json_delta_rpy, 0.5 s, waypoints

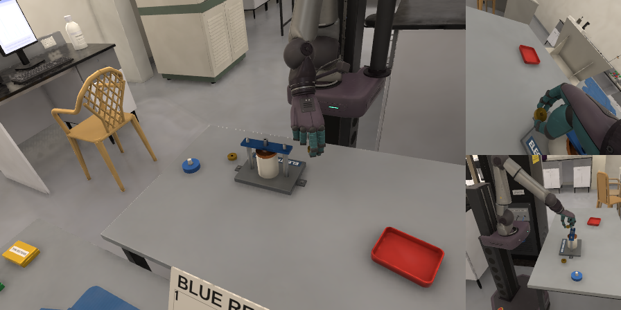R 442 153 100, 0 0 -100, 81 59 0, 22, tips 15 26 124, 24 62 125, 6 64 125, -10 43 56, -22 42 50. Base. Camera 1027 426 578, -58 -56 -60, -60 79 -15

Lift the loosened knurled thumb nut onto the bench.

{"arm": {"position": {"x": -10.6, "y": 10.4, "z": -34.7}, "rotation": {"roll": 0.1, "pitch": 0.0, "yaw": -4.7}, "grip": 0.08, "thumb": {"thumb_x": 1.1, "thumb_y": 12.7, "thumb_z": -3.1}, "index": {"index_x": -1.4, "index_y": -6.3, "index_z": -2.1}, "middle": {"middle_x": 0.3, "middle_y": -7.0, "middle_z": -2.1}, "ring": {"ring_x": -0.1, "ring_y": 0.2, "ring_z": -0.1}, "little": {"little_x": 0.3, "little_y": 0.0, "little_z": -0.1}}, "base": {"forward": -0.2, "left": 0.1, "turn_left": 0.0}}
